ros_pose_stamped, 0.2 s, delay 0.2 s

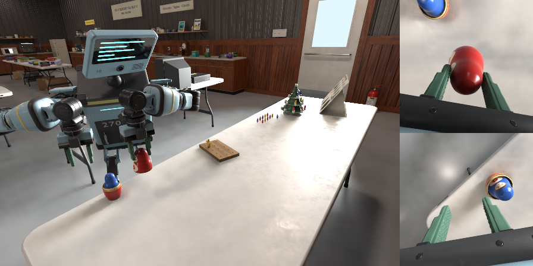R 497 -153 175, 1 0 -100, 0 100 0, 53. L 580 62 203, 0 0 -100, -30 95 0, 51. Base. Camera 1350 38 598, -87 29 -39, 33 94 -3
right_pose: {position: {x: 0.4972, y: -0.1534, z: 0.1751}, orientation: {x: 0.000, y: 1.000, z: 0.000, w: 0.004}}
right_gripper: {position: 0.0531}
left_pose: {position: {x: 0.5805, y: 0.0618, z: 0.2028}, orientation: {x: -0.152, y: 0.988, z: 0.001, w: 0.000}}
left_gripper: {position: 0.0507}
base: {forward: 0.0000, left: 0.0000, turn_left: 0.000}

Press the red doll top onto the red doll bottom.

right_pose: {position: {x: 0.4727, y: -0.2449, z: 0.1847}, orientation: {x: 0.000, y: 1.000, z: -0.001, w: 0.002}}
left_pose: {position: {x: 0.5423, y: -0.0211, z: 0.2050}, orientation: {x: -0.152, y: 0.988, z: -0.004, w: -0.002}}
left_gripper: {position: 0.0407}
